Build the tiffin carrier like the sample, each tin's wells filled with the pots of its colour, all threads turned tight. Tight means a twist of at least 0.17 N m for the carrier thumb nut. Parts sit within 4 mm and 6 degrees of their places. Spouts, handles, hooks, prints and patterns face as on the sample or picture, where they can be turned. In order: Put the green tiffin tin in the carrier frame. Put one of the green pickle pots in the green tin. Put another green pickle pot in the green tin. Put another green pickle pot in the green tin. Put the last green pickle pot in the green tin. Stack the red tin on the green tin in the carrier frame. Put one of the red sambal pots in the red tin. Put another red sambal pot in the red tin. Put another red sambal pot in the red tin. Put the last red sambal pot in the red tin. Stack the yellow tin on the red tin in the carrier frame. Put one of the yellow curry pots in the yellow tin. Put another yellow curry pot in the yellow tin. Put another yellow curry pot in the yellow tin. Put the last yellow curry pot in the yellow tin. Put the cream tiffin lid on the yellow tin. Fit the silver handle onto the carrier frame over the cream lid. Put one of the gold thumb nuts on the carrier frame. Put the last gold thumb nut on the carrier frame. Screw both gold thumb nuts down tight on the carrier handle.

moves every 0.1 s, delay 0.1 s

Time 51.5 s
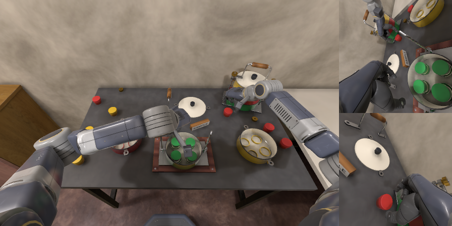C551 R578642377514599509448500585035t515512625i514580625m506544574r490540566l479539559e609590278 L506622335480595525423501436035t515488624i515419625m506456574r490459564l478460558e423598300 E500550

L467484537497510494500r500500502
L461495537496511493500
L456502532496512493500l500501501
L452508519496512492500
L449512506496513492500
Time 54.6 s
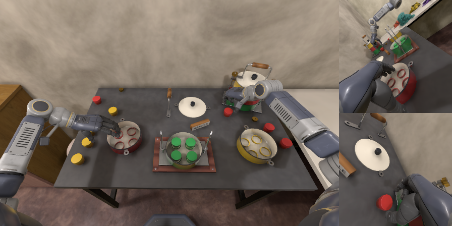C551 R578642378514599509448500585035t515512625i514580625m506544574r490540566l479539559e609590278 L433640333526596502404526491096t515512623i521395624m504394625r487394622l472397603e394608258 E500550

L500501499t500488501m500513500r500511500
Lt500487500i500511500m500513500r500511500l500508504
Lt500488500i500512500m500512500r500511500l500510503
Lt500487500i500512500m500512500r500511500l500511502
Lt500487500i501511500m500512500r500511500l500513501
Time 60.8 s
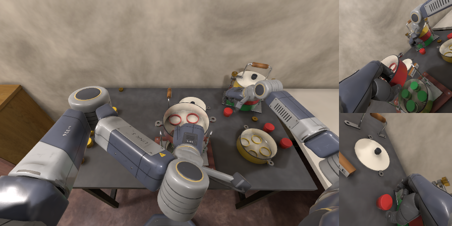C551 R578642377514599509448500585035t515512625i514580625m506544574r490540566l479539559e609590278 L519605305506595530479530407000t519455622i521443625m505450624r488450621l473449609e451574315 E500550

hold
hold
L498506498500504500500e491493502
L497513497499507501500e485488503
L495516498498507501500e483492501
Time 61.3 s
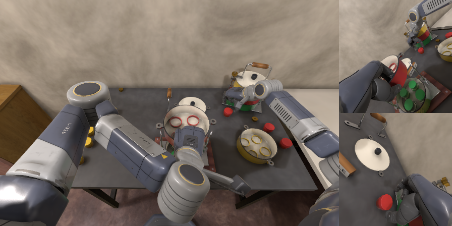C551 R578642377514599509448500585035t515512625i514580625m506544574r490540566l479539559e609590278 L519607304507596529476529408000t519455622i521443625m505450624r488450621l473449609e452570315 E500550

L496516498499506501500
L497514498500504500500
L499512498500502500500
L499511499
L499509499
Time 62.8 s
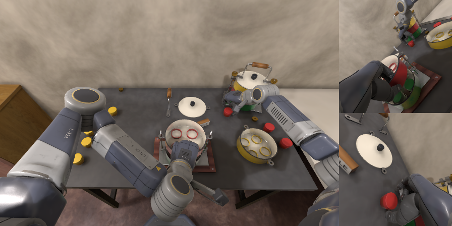C551 R578648378514599509448500586035t515512625i514580625m506544574r490540566l479539559e608593277 L518628304507596526468527409000t519455622i521443625m505449623r488450621l473449609e446574314 E500550

L499522498e501508498
L499518498m503510494e501507498
L499513499e500505499
L499507499l500502500
hold
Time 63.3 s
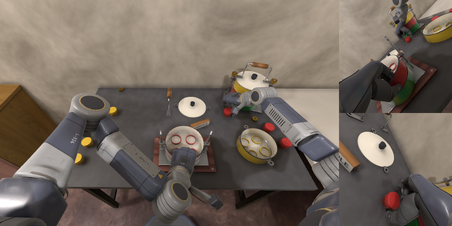C551 R579650377515598509448500586035t515512625i514580625m506544574r490540566l479539559e607594277 L518638304507596526468527409000t519455622i521443625m504450623r488450621l473449609e447579313 E500550

Lm501509495
hold
Rt500504500i500496500 Lt497477488i499521490m500507496l500501499
R499500499t500505500i500495500 Lt497491496i500507497m498503498l500500499
Rt500505500i500495500 L499499499t500501500i500499500m498500500r500499500l500499500
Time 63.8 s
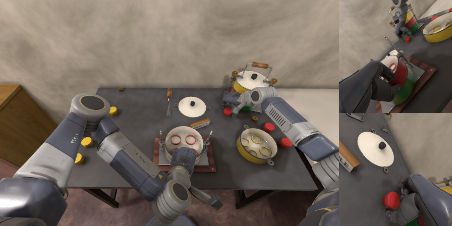C551 R579649378515598509448500586032t515514625i514579625m506544574r490540566l479539559e607594277 L518638304507596526468527409000t519455622i519443625m506449624r488450621l473449609e447579313 E500550

Rt500504500i500495500 Lt500502500i501498500m499499499r500497500l500498500
Rt500504500i500495500 Lt499503500i500497500m500497500r500496500l500497500
Rt500504500i500495500 Lt499504500i500496500m500496500r500495500l500495500
Rt500501500i500497500 Lt497511501i501492500m500489501r500491500l500491500
R499499499t500505499i501494499m500500499 Lt497511501i501495500r500491500l498488500
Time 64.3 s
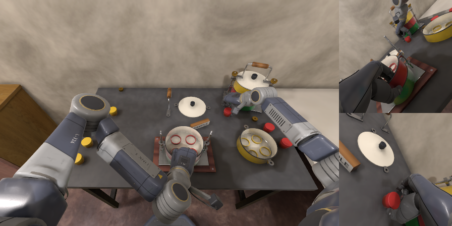C551 R579650378515598509448500586025t515519625i515573626m506544574r490540566l479539559e607594277 L518638304507596526468527409003t519460623i520438626m505445624r488445621l473444609e447579313 E500550

R499497499t501511498i502489498m500500497r500500498l500500498 Lt497508501i500499500m499493501r500491500l500492500
R499489498t501515497i502486497r500500497l501500497 Lt498504501l500495500
R497479497m500500497 L500497499
R488474489500499500500t501515497i501485496m500500497r500500497l501501497 L500485499m500499501
R478474480500497500500m500500497r500500497e508492494 L499471499e497486503
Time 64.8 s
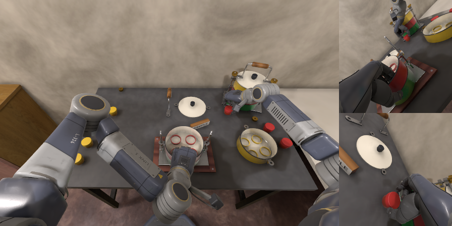C551 R577644377515598509448500585022t515521624i515571625m506544571r490540563l479539557e608593277 L518637304507596526468527409019t516470624i521436626m504437625r488435621l473434609e447579313 E500550

R473476475500496500500m500500497l500500498e508493492 L498458500e496480505
R471478474500496500500m500500497r500500497l500500498e507495493 L497450502e494477505
R470479473500495500500 L493450509499499501500e485476504
R471479474500495500500m500500497r500501497l500501498 L487456518e473475501
R471479474500496500500 L479468529499499502500e458477497
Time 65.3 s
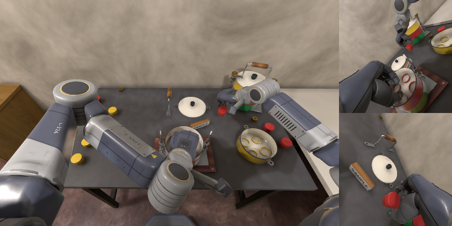C550 R563632364514598511441499581022t515520624i514571625m506544566r490540559l479540553e612590273 L516613307507596526469526409020t515471624i521436626m504436626r488435621l473433609e443569316 E500550

R470479474499496500500 L473481537499498503500e451483492
R470479473499496500500m500501498r499501499l500501499 L470491542498498504500e450489487
R470479474500496500500 L470497542498498504500e453493485
R471478474500495500500 L469501542499498503500e458494483
R471478473500495500500r500502499l500501499 L467503541499498503500e463497481
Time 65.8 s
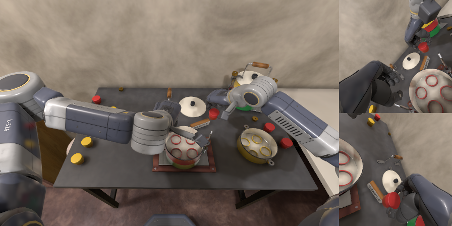C551 R547620350514598512436500576022t515520624i514571625m506545563r490541557l478541552e614587273 L502605328500597523470521407020t515471624i521436626m504436626r488435621l473433609e420560311 E500550

R471479473499496500500 L465504539499497504500e467498482
R471480473499496500500 L463507536498497503500e472497482
R470485473500495500500 L461510534498498503500
R470491473500495500500 L460510532499498504500
R474508477500496500500 L459511530499498504500
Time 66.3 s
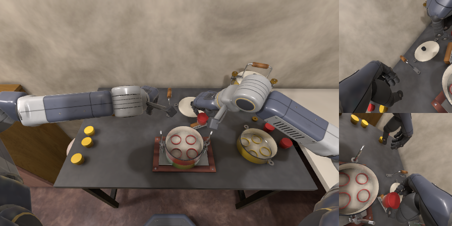C551 R531611336513598513429500571022t515520624i514571625m506545563r490543556l478542551e612583279 L482610349492598519473516405020t515471624i521436626m504436626r488435621l473433609e402559301 E500550

R481525482e495508502 L459513528499498503500e483500484
R489535489500499501500e496520492 L458515527499498503500e485499486
R496537495500499501500e496525487 L458515526498498504500
R499531498 L458515526498498504500
R501522499 L458514526499497503500
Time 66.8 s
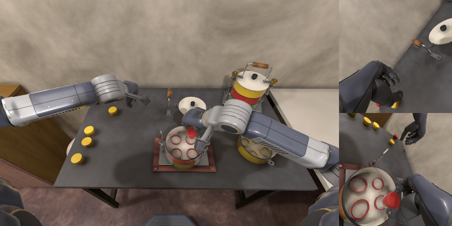C551 R524626330512598513427500568022t515520624i514571625m506545563r490543556l478542551e609590278 L459618365484598515476511404020t515471624i521436626m504436626r488435621l473433609e393559293 E500550

R500511499 L457515526499497503500e496504495
R500503499 L458515526499498504500e498500498
L458514526499498504500
L458514526498498504500
L458514526498498504500
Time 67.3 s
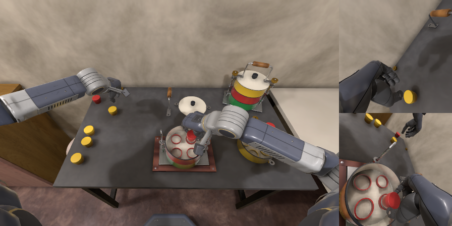C551 R524630330511598513427500568022t515520624i514571625m506545563r490543556l478542551e609593276 L436625380477597512479507402020t515471624i521436626m504436626r488435621l473433609e391560290 E500550

Rt500515497 L458515526499498504500e507508507
L458515526499498504500e510507510
L458515526499498504500e512509511
L459515526499498503500e515513513
L461514525499498503500
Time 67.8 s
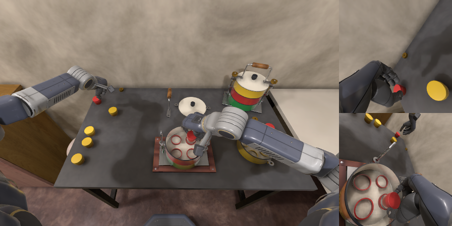C551 R524631330512598513427500568022t515520624i514571625m506545563r490543556l478542551e609594276 L412635395470595507483502402020t515471624i521436626m504436626r488435621l473433609e395565294 E500550

L470513519500499503500
L481513512500499502500
L491507505
hold
L500499499
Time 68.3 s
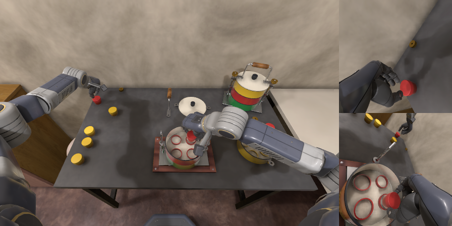C551 R524631330512598513427500568022t515520624i514571625m506545563r490543556l478542551e609594275 L400641403467594505485500401020t515471624i521436626m504436626r488435621l473433609e403572299 E500550

hold
hold
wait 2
R501500499 L502498498
R502500499
L501499498
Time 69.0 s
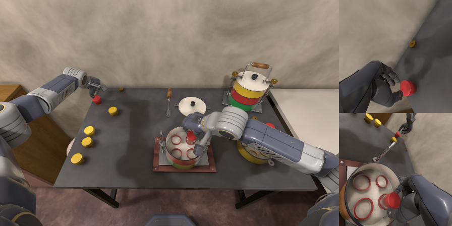C551 R524631330512598513427500568022t515520624i514571625m506545563r490543556l478542551e609594275 L401641403467594506485500401020t515471624i521436626m504436626r488435621l473433609e403572299 E500550

L501499498
hold
hold
R499503499
R498506500
R498508499
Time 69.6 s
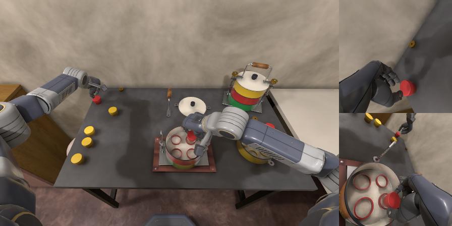C551 R524632330512598513427500568022t515520624i514571625m506545563r490543556l478542551e609594275 L401641403467594505485500401020t515471624i521436626m504436626r488435621l473433609e402572299 E500550

R499507499
hold
hold
hold
Rt500508499i502493499
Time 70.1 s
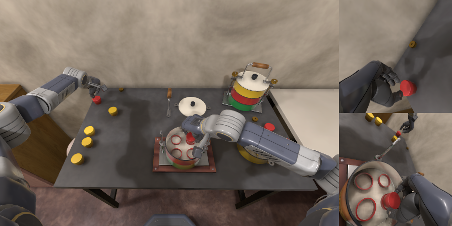C551 R524635330512598513427500568022t515520624i514571625m506545563r490543556l478542551e608596275 L401641403467594505485500401020t515471624i521436626m504436626r488435621l473433609e402572299 E500550

Rt500501500i500499500
Rt500498500i500501500
Rt500497500i499502500
Rt500497500i500503500
Rt500494500i500508500m500499503r500499502l500499501
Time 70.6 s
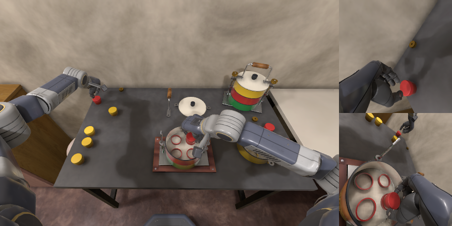C551 R524634330511598513427500568027t515517624i514573625m506545563r490543556l478542551e608596275 L401641403467594505485500401020t515471624i521436626m504436626r488435621l473433609e402572299 E500550

Rt500495500m500499506r500497503l501498505
R501497499t500497500r500498506l500499503
R501485499m500500506r500499504l501498505
R502474502m500500506r500500503l500499504
R510471514499502501500i501500500r500500502
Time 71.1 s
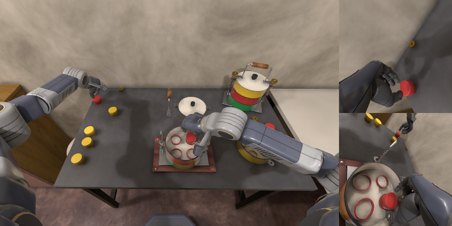C551 R524630330511598513427499568035t515513624i514581625m506544570r490540562l478540556e608594275 L401641403467594505485500401020t515471624i521436626m504436626r488435621l473433609e402572299 E500550

R519475527498505502500r500500502e506482507
R526482536498506503500r500500502l501500501e506485503
R529489540498507504500r500500502l501500501e504491501
R533493540498507504500r500500502e503494500
R536495538498507504500l500500501e503495500
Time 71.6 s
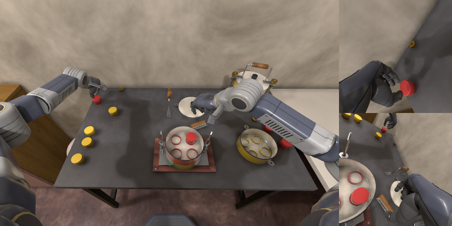C551 R536620347508599508434499575035t515513624i515581625m506544574r490540565l479539559e611587278 L401641403467594505485500401020t515471624i521436626m504436626r488435621l473433609e402572299 E500550

R540498532498508504500r500500501
R545501525498508504500
R549506515497508505500
R551509506497508504500e508506480
R551512499498508504500e509506477
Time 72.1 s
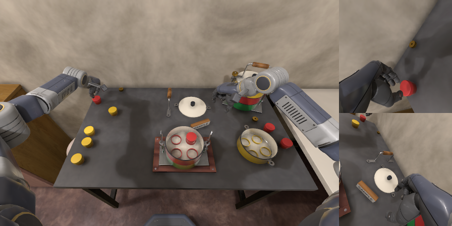C551 R559621360500600502445498584035t515513624i515581625m506544574r490540566l479539560e613587274 L401641402467594505485500401020t515471624i521436626m504436626r488435621l473433609e402572299 E500550

R550513495498507504500e508508476
R550514492498507503500e505509479
R550514492498507503500e504507480
R550514492498507504500e503506483
R549514492498507504500e502504487
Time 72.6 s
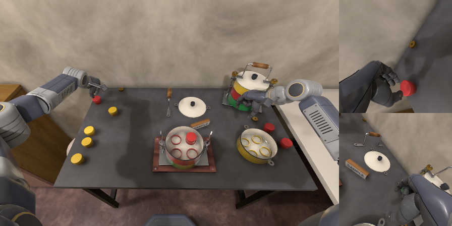C551 R587629357493600499458498591035t515513624i515581625m506544574r490540566l479539560e617591261 L401641403467594505485500401020t515471624i521436626m504436626r488435621l473433609e402572299 E500550

R549514492497507503500
R550514492497507503500
R549514493498507503500
R547513493498506503500
R536513494498505503500e501497503
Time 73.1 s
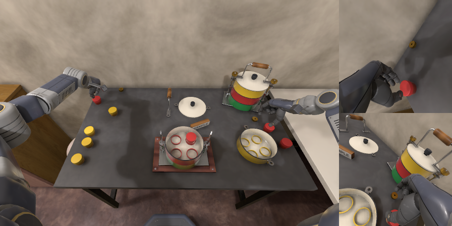C551 R611636354486599496469499595035t515513624i515581625m506544574r490540566l479539560e617593255 L401641403467594505485500401020t515471624i521436626m504436626r488435621l473433609e402572299 E500550

R523513496
R510508498500501500500
R502502499
hold
hold
hold
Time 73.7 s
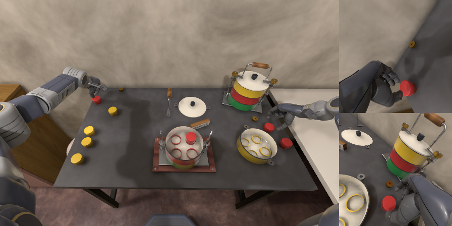C551 R622642352483598495473500596035t515513624i515581625m506544574r490540566l479539560e617593256 L401641403467594505485500401020t515471624i521436626m504436626r488435621l473433609e402572299 E500550

hold
R499498499
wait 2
R499499499
hold
R499501499
R499508499500501500500
R499516499
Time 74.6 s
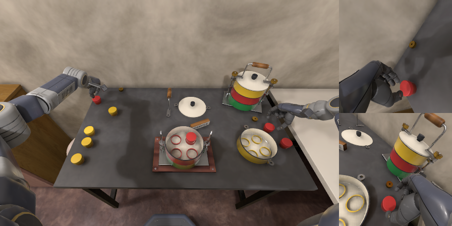C551 R622641352483598495473500596035t515513624i515581625m506544574r490540566l479539560e617593256 L401641403467594505485500401020t515471624i521436626m504436626r488435621l473433609e402572299 E500550

R499518499
R500516499
R500509499
hold
hold
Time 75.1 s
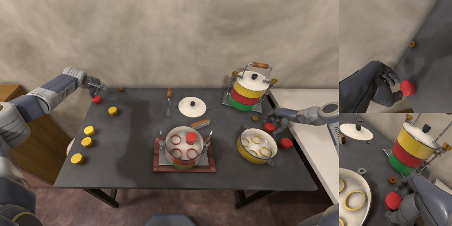C551 R622649352483598495474500597035t515513624i515581625m506544574r490540566l479539560e615596257 L401641403467594505485500401020t515471624i521436626m504436626r488435621l473433609e402572299 E500550

R500499499
Rt501504500i500496500
Rt501505500i500495500
R499500499t500505500
Rt500504500i500495500
Rt500504500i500495500
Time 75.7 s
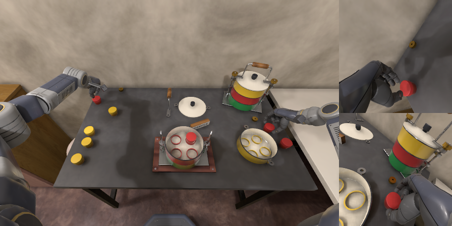C551 R622650352483598495474500597028t515517624i515576625m506544574r490540566l479539560e615597257 L401641403467594505485500401020t515471624i521436626m504436626r488435621l473433609e402572299 E500550

Rt500504500i500495500
Rt500501500i499500500
Rt500505499i500495499l500500499
R499497499t500510498i501490498m500500497r500500497l500500497
R497485500t501514497i502485497l501500497
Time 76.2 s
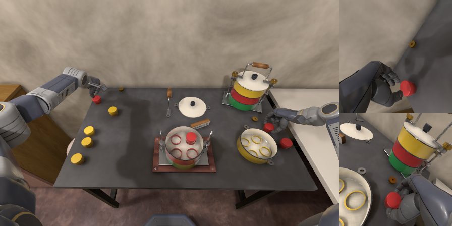C551 R622650352483598495474500597024t515520624i515573625m506544574r490540566l478539559e615597257 L401641403467594505485500401020t515471624i521436626m504436626r488435621l473433609e402572299 E500550

R492472500i502486497m500500497r500500497e507488499
R477466501500498500500t501514497i502485497m500500497r500500497l501501498
R462467503500496500500m500500497l501501498
R455469504500495500500m500500497r500500497l500500498
R454468504500495500500m500500497r500500497l500500498e503490508
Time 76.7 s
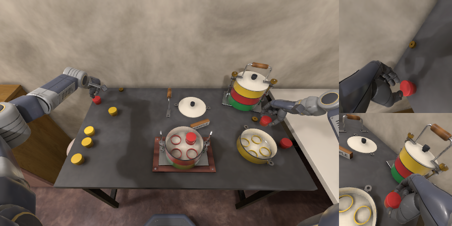C551 R610636353484598495470500596022t515521624i516571625m507544568r490540561l479540555e617593256 L401641403467594505485500401020t515471624i521436626m504436626r488435621l473433609e402572299 E500550

R454468504500496500500e503488511
R453469504500496500500m500500497r500501497l500501498e502488514
R454469504500495500500e500488518
R454469504500495501500e499486520
R454470503500495501500m500501498r499501499l500501498e498485521
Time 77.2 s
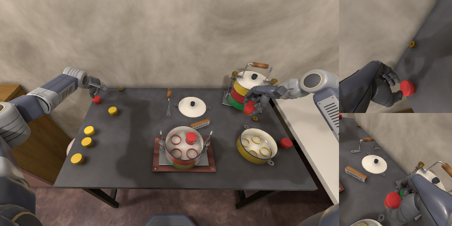C551 R585619356485599493462500593022t515521624i516571625m507544564r490541557l479541552e619587261 L401641403467594505485500401020t515471624i521436626m504436626r488435621l473433609e402572299 E500550

R453471500500495500500e496486522
R451475495500495500500e495488521
R450481491500495500500r500502499e494491519
R450489484500495500500e494495515
R451495478500495501500e494500511
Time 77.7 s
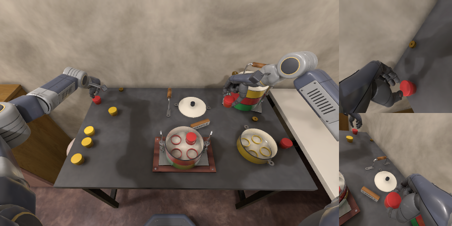C551 R559606355485599492454501589022t515521624i516571625m507545563r490542556l478542551e617580272 L401641402467594505485500401020t515471624i521436626m504436626r488435621l473433609e402572299 E500550

R453503473500495501500e495504507
R456509469500495500500e495507505
R459514466500495500500e496510502
R462517464500495501500e494513501
R463518464500495501500e493513502
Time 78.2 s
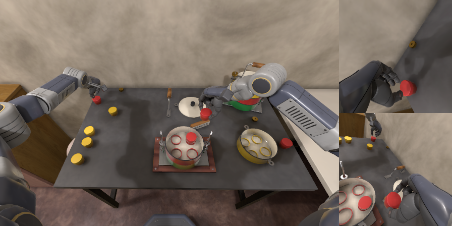C551 R534610339486599491446500584022t515521624i516571625m507545563r490543556l478542551e615582275 L401641402467594505485500401020t515471624i521436626m504436626r488435621l473433609e402572299 E500550

R463518464500495500500
R463518464500496500500
R464519464500496500500
R467521467500496500500
R472523473500496500500
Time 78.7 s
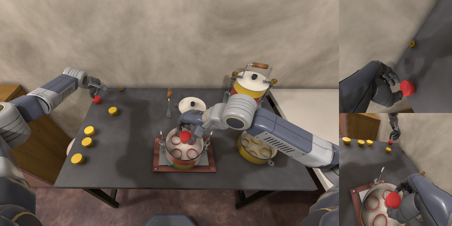C551 R516620322486599490440500580022t515521624i516571625m507545563r490543556l478542551e609590278 L401641403467594505485500401020t515471624i521436626m504436626r488435621l473433609e402572299 E500550

R484523484e492512501
R495522494e498509495
R501514499
hold
hold
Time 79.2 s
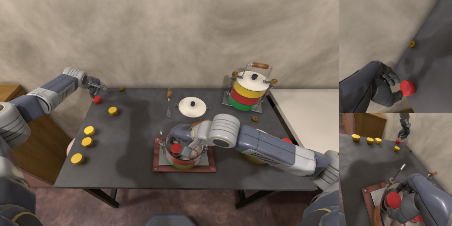C551 R508631315487599489437500578022t515521624i516571625m507545563r490543556l478542551e606596278 L401641403467594505485500401020t515471624i521436626m504436626r488435621l473433609e402572299 E500550

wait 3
R501499499
hold
R501500499
hold
hold
R500503498
R499506498
R500507499
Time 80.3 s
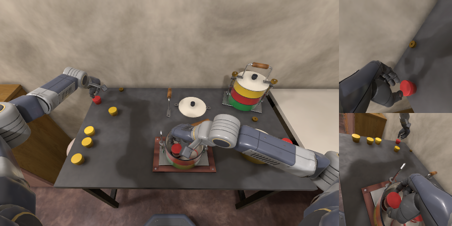C551 R508631315487599489437500578022t515521624i516571625m507545563r490543556l478542551e606597277 L401641403467594505485500401020t515471624i521436626m504436626r488435621l473433609e402572299 E500550

R500507499
hold
R501501499
hold
hold
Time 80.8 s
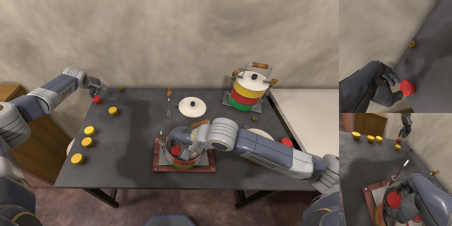C551 R508635315487599489437500578022t515521624i516571625m507545563r490543556l478542551e606598276 L401641403467594505485500401020t515471624i521436626m504436626r488435621l473433609e402572299 E500550

R500499499t502510499i501489498
Rt500504500i500496500
Rt500499500i500501500
Rt499498500i500502500
Rt500497500i501503500
